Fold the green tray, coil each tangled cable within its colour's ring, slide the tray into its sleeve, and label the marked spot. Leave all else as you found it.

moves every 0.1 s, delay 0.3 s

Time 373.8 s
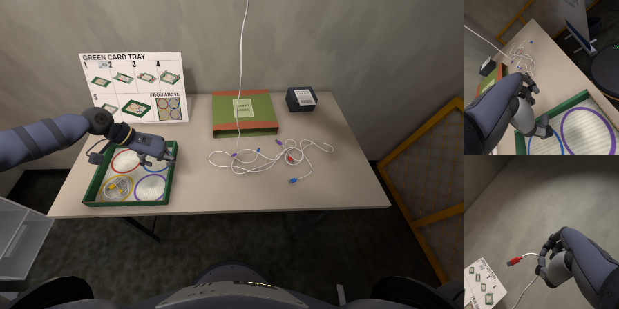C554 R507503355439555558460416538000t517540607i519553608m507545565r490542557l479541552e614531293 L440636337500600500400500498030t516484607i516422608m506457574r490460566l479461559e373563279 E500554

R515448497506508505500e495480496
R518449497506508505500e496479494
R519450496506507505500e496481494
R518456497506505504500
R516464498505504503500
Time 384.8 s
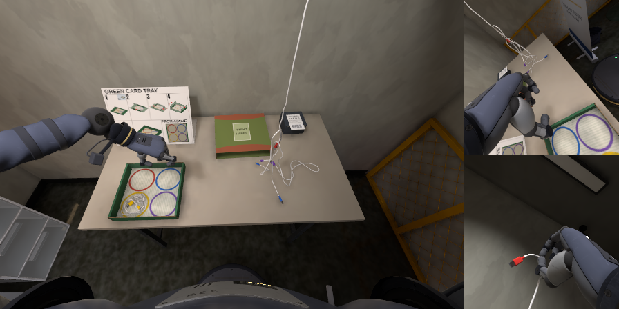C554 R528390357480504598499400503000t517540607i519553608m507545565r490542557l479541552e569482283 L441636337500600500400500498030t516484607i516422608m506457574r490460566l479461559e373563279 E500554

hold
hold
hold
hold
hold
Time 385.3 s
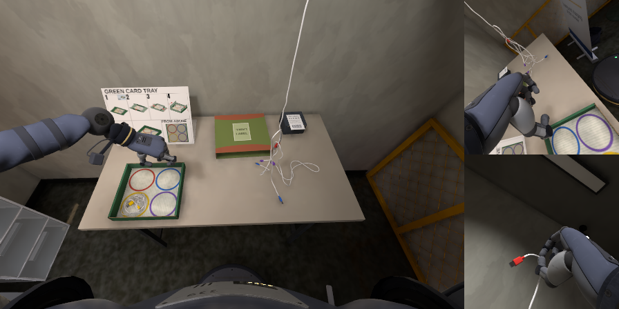C554 R528390357480504598499400503000t517540607i519553608m507545565r490542557l479541552e569482283 L441636337500600500400500498030t516484607i516422608m506457574r490460566l479461559e373563279 E500554

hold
L513496499492491499500t500498500i500503500
L528493499484482498500t501490500i501510500
L542490500477474495500t500497499i500502499m500500499
L549490500473468492500i500502499m501500500
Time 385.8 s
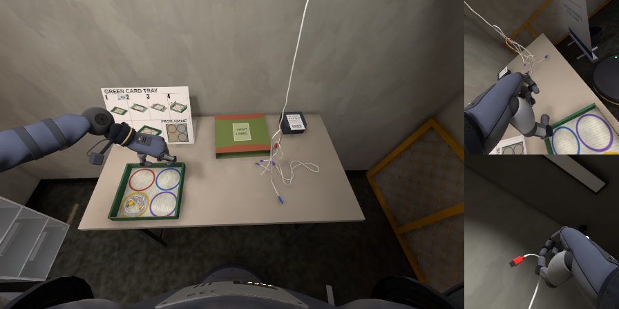C554 R528390357480504598499400503000t517540607i519553608m507545565r490542557l479541552e569482283 L441636337500600500400500498030t516484607i516422608m506457574r490460566l479461559e373563279 E500554

L553489500473465488500t501499500i501504500e511505514
L553490500475465485500i501505500e508503510
L552490500479465482500m499500500
L550490500482465481500m499500500
L546492500486468482500t500497499i500502499m500500499r500500499l500500499
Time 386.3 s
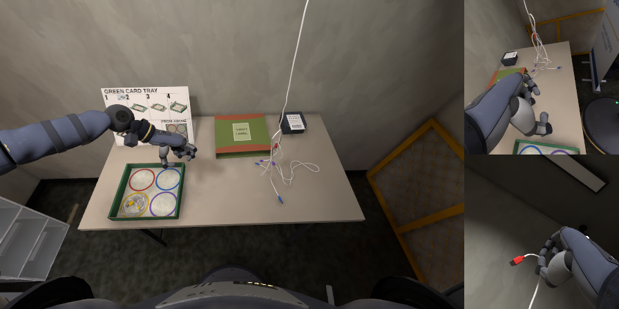C554 R528390357480504598499400504000t517540607i519553608m507545565r490542557l479541552e569482283 L463631335521591464413501451022t516480606i517428607m507457574r490460566l479461559e379565287 E500554

L542494501490472484500i500501500m500499500r500500501l501500500
L538494502493476485500t500499499i500502500m500500499r499500500
L532494503495479486500t500500501i500499501m500500501r500500501l500500501e527461535
L531494506497478486500t500499501e533471534
L535496510498474486500
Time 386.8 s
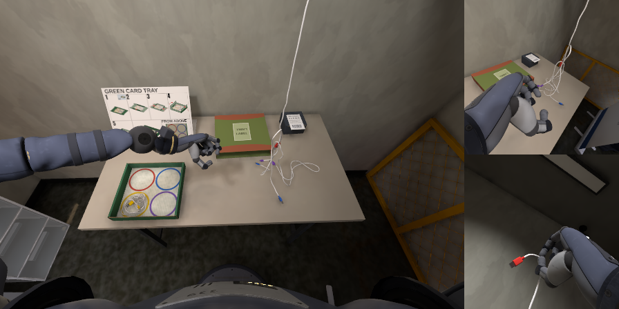C554 R527390356480504598499400503000t517540607i519553608m507545565r490542557l479541552e569482283 L490625336568565466455500411015t517475606i517433607m506456574r490460566l479461559e384566292 E500554

L541496511499471484500
L545496513500468483500
L546496513502468483500
L543496513503471485500e558548511
L531497510503478490500
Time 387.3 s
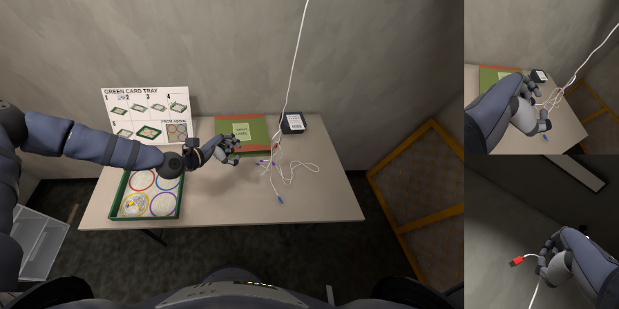C554 R528391357480504598499400503000t517540607i519553608m507545565r490542557l479541552e570483283 L510622341591541498498501400015t517474607i517432608m506456575r490460566l478461560e402558309 E500554

L515497505502489495500
hold
hold
hold
hold
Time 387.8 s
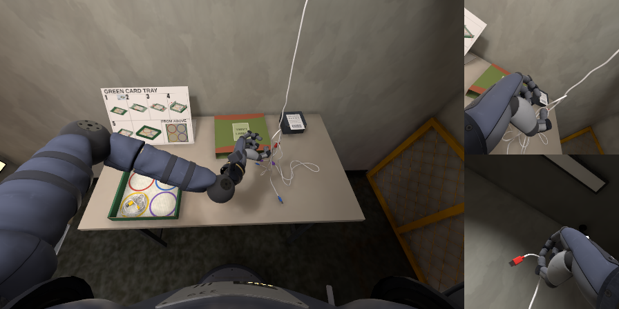C554 R528390357480504598499400504000t517540607i519553608m507545565r490542557l479541552e568482283 L528619348590521538539501408015t517474607i517432608m506456575r490460566l478461560e425577313 E500554

hold
L502500500
hold
hold
hold
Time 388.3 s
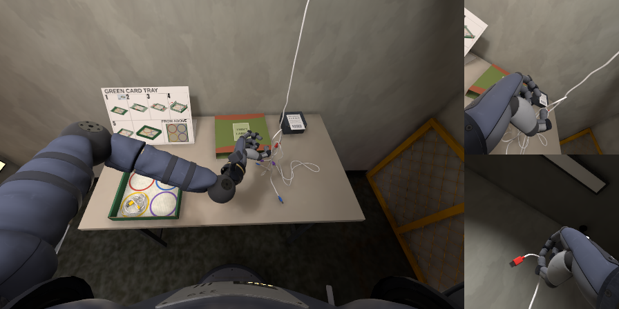C554 R528390357480504598499400503000t517540607i519553608m507545565r490542557l479541552e569482283 L528619348590520539539501408015t517474607i517432608m506456575r490460566l478461560e425577313 E500554

hold
hold
hold
hold
hold
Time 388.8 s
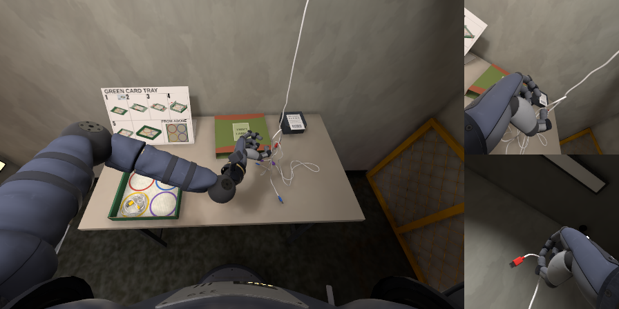C554 R528390357480504598499400503000t517540607i519553608m507545565r490542557l479541552e569482283 L528619348590520539539501408015t517474607i517432608m506456575r490460566l478461560e426577314 E500554

hold
L507500503
L515501506
L519501507e515508500
L518501507e511512497
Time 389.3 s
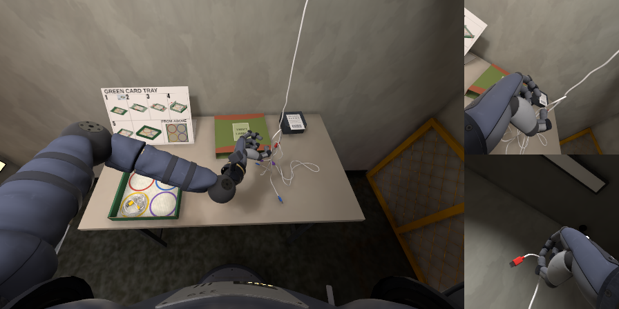C554 R528390357480504598499400503000t517540607i519553608m507545565r490542557l479541552e569482283 L528619348590520539539501408015t517474607i517432608m506456575r490460566l478461560e425577314 E500554

L511502504e506510497
hold
hold
hold
hold
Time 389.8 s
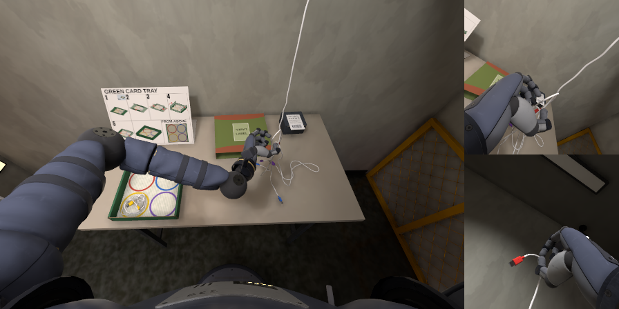C554 R528390357480504598499400503000t517540607i519553608m507545565r490542557l479541552e569482283 L536620351590520539539501408015t517474607i517432608m506456575r490460566l478461560e431581313 E500554

hold
Lt500497500i500504500
Lt500495500i500505500
Li500505500
Li501505500
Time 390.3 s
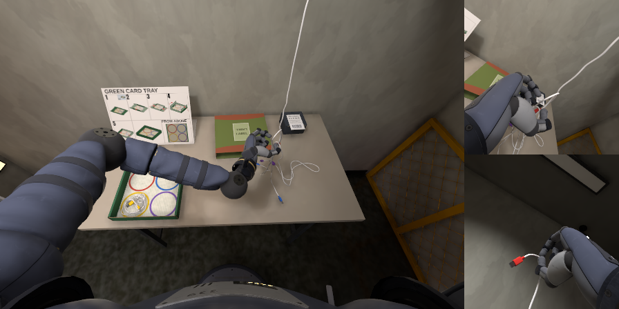C554 R528390357480504598499400503000t517540607i519553608m507545565r490542557l479541552e569482283 L536620351590520539539501408015t517474607i517432608m506456575r490460566l478461560e431581313 E500554

Li501505500
Lt501498500i501505500
Lt500497500i500505500
Lt500497500i500505500
Lt500497500i500505500
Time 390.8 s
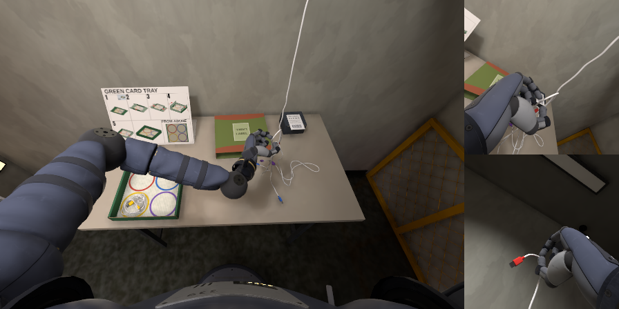C554 R528390357480504598499400503000t517540607i519553608m507545565r490542557l479541552e569482283 L536620351590520539539501408005t517469607i518440608m506457575r490460566l478461560e431581313 E500554

Lt500497499i501505499
Lt500497499i501505499
Lt500497500i501505499
Lt500497500i500504499
Lt500495499i500504498
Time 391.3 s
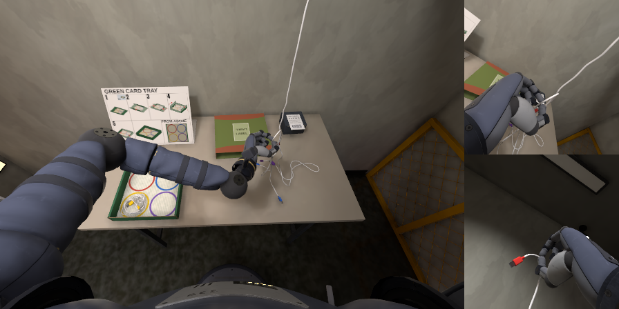C554 R528390357480504598499400503000t517540607i519553608m507545565r490542557l479541552e569482283 L536620351590520539539501408000t517465607i519446608m506457575r490460566l478461560e431581313 E500554

Lt500499499i500502499
Lt500496497i501505497m500500498r500500498l501500499
Lt500495497m500500497r500500497l501500497
Lm500500497r500500497
Li501505497m500500497r500500497l501500497
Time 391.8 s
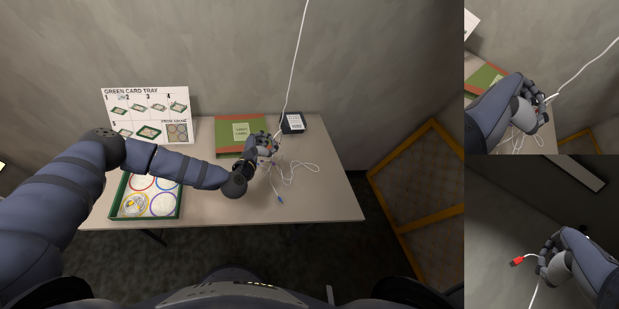C554 R528390357480504598499400503000t517540607i519553608m507545565r490542557l479541552e569482283 L536620351590520539539501408000t517464607i519448609m506457575r490460566l478461560e431581313 E500554

Lm500500497r500500497
Lm500500497r500500497l500500498
L500501500m500500497r500500497l500500498
L499509501499502502500m500500497l500499498
L498520503498504505500m500500497r500499498
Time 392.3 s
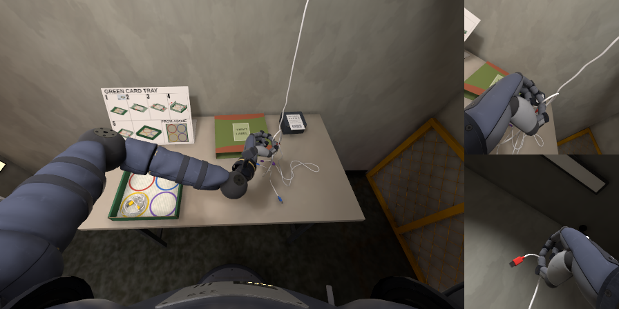C554 R528390357480504598499400503000t517540607i519553608m507545565r490542557l479541552e569482283 L536620351590520539539501408000t518464607i519449608m507456570r490460562l479461556e431581313 E500554

L496530505498506507500l500499499
L495535505498507509500m500499498l500499499e500500500
L494536505498508511500r499499499e501498501
L493535506498508512500l500499499e498502499
L491536506499509512500r500499499e495508496
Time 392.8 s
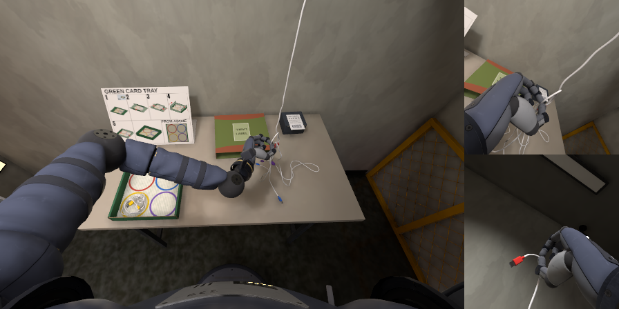C554 R528390357480504598499400503000t517540607i519553608m507545565r490542557l479541552e569482283 L535627352590526533534501406000t518463607i519449608m507456566r490459559l479460553e430582313 E500554

L490536506500509513500r500499499e498506497
L489535506501509514500e502500500
L488534507501509515500e502502499
L486533507503510516500e499506497
L484532507504510516500
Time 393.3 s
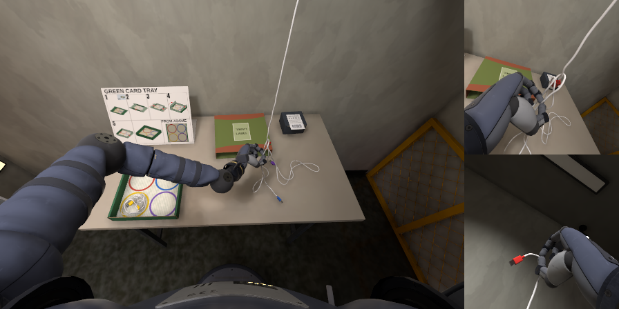C554 R527390356480504598499400503000t517540607i519553608m507545565r490542557l479541552e569482283 L531649355586548518517506402000t518463607i519449608m507455564r490458557l478459552e430584312 E500554

L482531507506510516500e500507497
L482530507507510516500e500509495
L482527506507510514500
L485522506507509512500
L491514503504505508500
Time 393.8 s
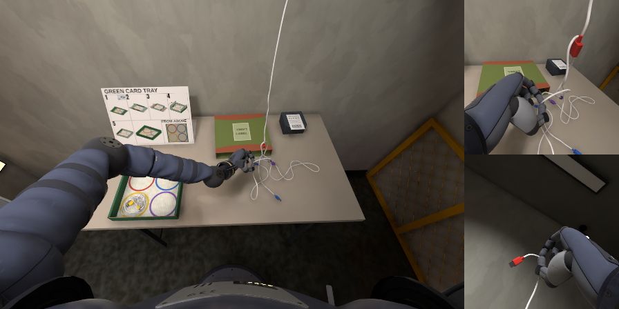C554 R528390357480504598499400503000t517540607i519553608m507545565r490542557l479541552e569482283 L523666358573568508498514401000t518463607i519449608m507455564r490458557l478459552e430587310 E500554

Le500503498
hold
hold
hold
hold
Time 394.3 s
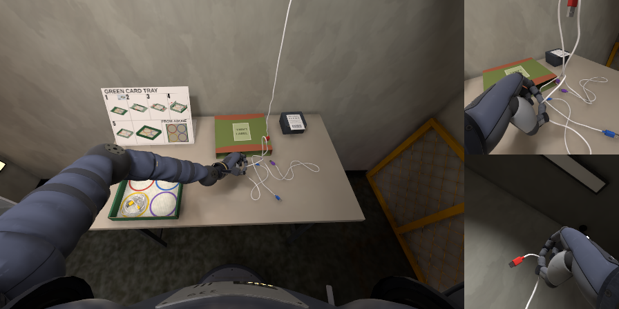C554 R528390357480504598499400503000t517540607i519553608m507545565r490542557l479541552e569482283 L516676360561579507483521404000t518463607i519449608m507455564r490458557l478459552e431590309 E500554

hold
hold
hold
L500500500
hold
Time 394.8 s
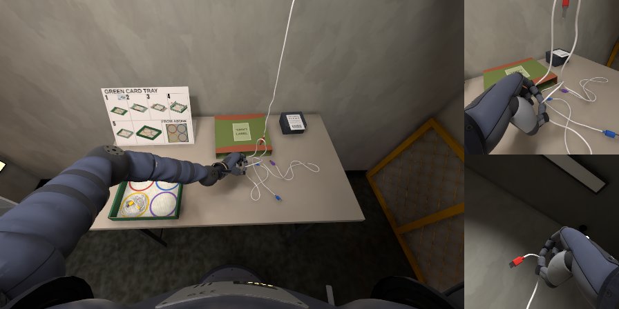C554 R528391357480504598499400503000t517540607i519553608m507545565r490542557l479541552e570483283 L516676360561579507483521404000t518463607i519449608m507455564r490458557l478459552e430590308 E500554

hold
hold
hold
hold
hold
